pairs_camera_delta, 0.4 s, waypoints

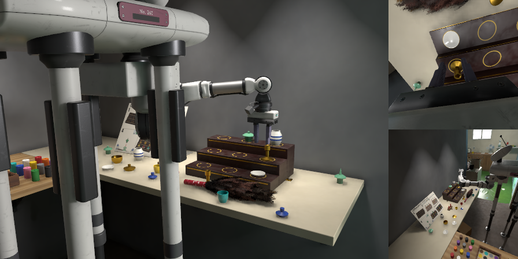R 271 44 1295, 2 98 21, -82 -10 57, 37. Base. Camera 485, -2 -98 -20

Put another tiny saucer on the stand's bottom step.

position x=-12 y=+5 z=-17 rotation rx=-0.2 ry=+0.2 rz=+0.4 | base forward=+0 left=+0 turn_left=+0.0
